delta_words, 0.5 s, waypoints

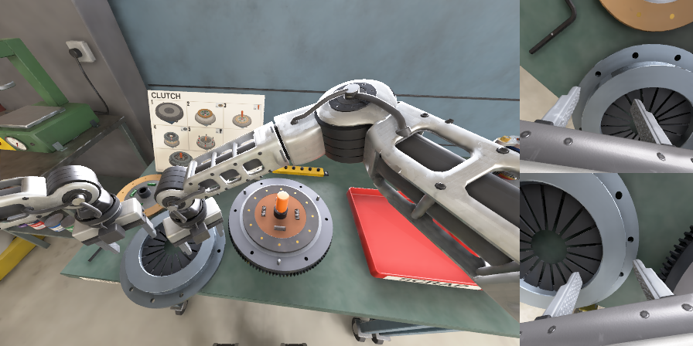R -143 441 194, 0 100 0, 84 0 55, 75. L -325 441 194, 0 100 -2, 87 1 49, 75. Base. Head 0 45. Camera 494, 0 71 71, 100 0 0

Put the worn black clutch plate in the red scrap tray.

R up 16 tipaway 0 L up 18 away 1 tipaway 1 B500500500
